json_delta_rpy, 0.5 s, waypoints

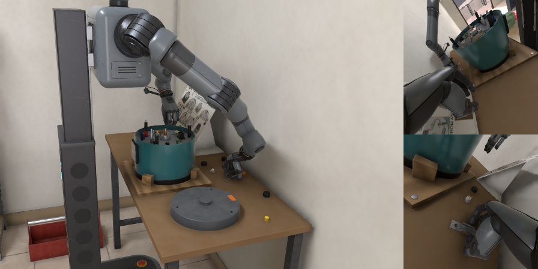R 505 -41 0, 1 0 -100, -13 99 0, 13, tips 17 25 107, 26 67 109, 6 44 75, -13 41 67. L 331 330 133, 0 0 -100, -17 99 0, 22, tips 17 -28 123, 25 -66 124, 6 -66 124, -13 -41 67. Base. Camera -178 -1300 682, 37 87 -33, 93 -37 5

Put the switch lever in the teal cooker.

{"right": {"position": {"x": 0.1, "y": -0.1, "z": 0.0}, "rotation": {"roll": 0.0, "pitch": 0.0, "yaw": -0.1}, "grip": 0.05, "thumb": {"thumb_x": 0.0, "thumb_y": 5.0, "thumb_z": 0.0}, "index": {"index_x": -1.3, "index_y": -7.6, "index_z": 0.0}, "middle": {"middle_x": 0.0, "middle_y": 0.0, "middle_z": -0.7}, "ring": {"ring_x": -0.1, "ring_y": -0.4, "ring_z": -0.6}}, "left": {"position": {"x": 0.0, "y": -0.1, "z": -0.1}, "thumb": {"thumb_x": 0.1, "thumb_y": -0.4, "thumb_z": 0.0}, "index": {"index_x": -0.1, "index_y": -0.2, "index_z": -0.4}, "middle": {"middle_x": 0.0, "middle_y": -0.2, "middle_z": 0.0}, "ring": {"ring_x": 0.0, "ring_y": 0.0, "ring_z": 0.1}}, "base": {"forward": -0.1, "left": 0.0, "turn_left": 0.0}}
